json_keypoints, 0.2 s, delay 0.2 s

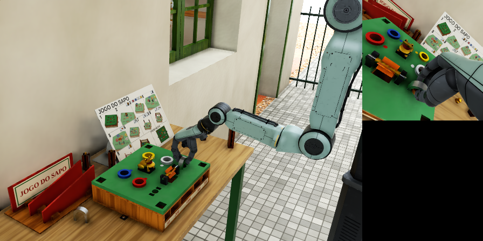R 527 170 128, 3 1 -100, 95 31 4, 19, tips 20 37 148, 31 76 150, 9 76 150, -14 52 68. Base. Camera -362 990 857, 68 -61 -42, -65 -76 4
{"arm": {"points": [522.9, 169.1, 248.0, 508.4, 163.8, 127.4, 545.8, 176.2, 128.8], "thumb": [19.7, 37.3, 148.2], "index": [30.9, 75.8, 149.9], "middle": [8.9, 75.9, 149.9], "ring": [-13.7, 51.5, 67.5]}, "base": [0.0, 0.0, 0.000]}

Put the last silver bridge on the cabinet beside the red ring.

{"arm": {"points": [523.0, 169.1, 253.6, 503.7, 162.3, 132.8, 550.5, 177.7, 134.6], "thumb": [19.6, 30.2, 148.4], "index": [30.9, 81.8, 149.9], "middle": [8.1, 81.9, 149.9], "ring": [-13.7, 48.6, 78.3]}, "base": [-0.1, 0.0, 0.000]}
